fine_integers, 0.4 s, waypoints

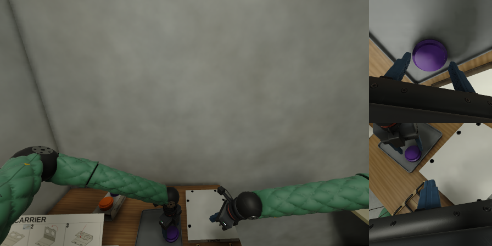R 587 -215 957, 42 45 -79, 73 -68 0, 0. L 664 -30 823, 0 0 -100, 67 -74 0, 76. Base. Camera 156 -19 1565, 94 -15 -32, -16 -99 0
58656,-21532,95720,-25160,-10942,-8693,0,66402,-3027,82261,-29329,-11237,41,7619,0,0,0

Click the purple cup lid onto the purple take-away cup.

58611,-21542,95702,-25163,-10946,-8696,45,66382,-2905,80592,-29335,-11244,11,7619,0,-2,2
